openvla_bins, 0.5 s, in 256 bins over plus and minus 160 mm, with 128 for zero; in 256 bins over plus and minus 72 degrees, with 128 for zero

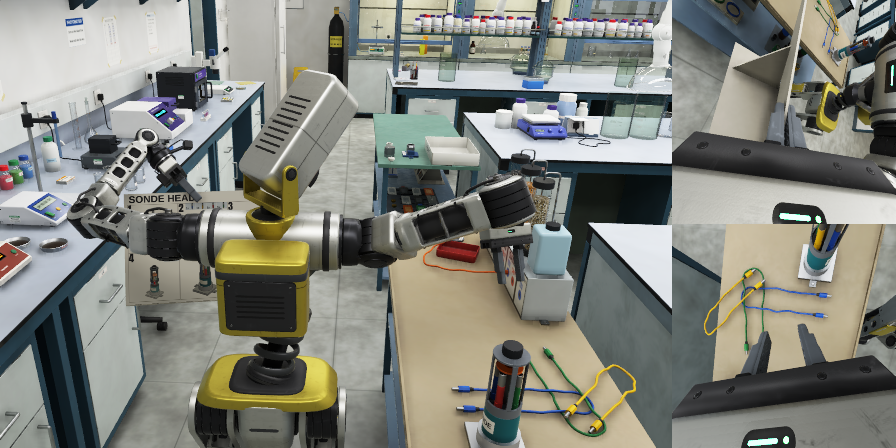R 404 123 1307, 11 99 -2, -95 10 -30, 39. L -386 -74 1573, 68 74 1, 13 -11 -99, 3. Base. Camera 886, 2 -92 -38

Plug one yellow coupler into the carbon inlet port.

127 163 142 128 128 128 90 127 163 143 128 128 128 0 128 128 128
